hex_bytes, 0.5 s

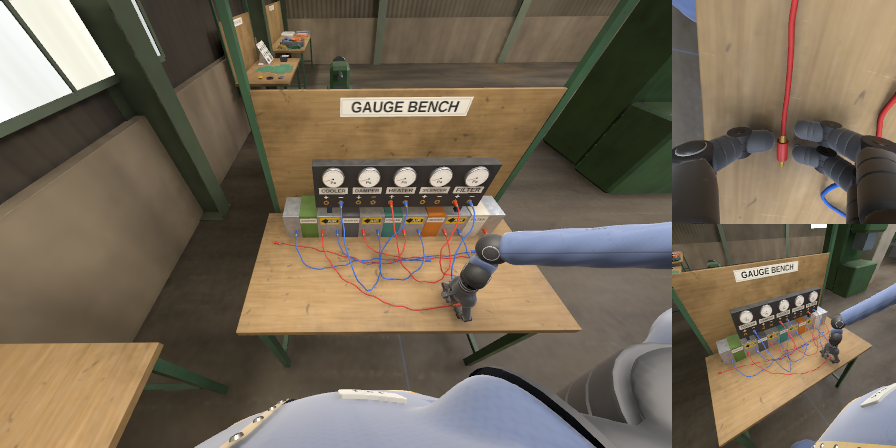R 468 885 372, 12 99 3, -14 -2 99, 20, tips 0 -22 159, 15 20 160, -15 20 160. Base. Camera 890, 0 73 68, 100 1 0

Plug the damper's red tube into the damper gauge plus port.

80A7FA829800800800FF78008737C380079B7D38007997D1800800800
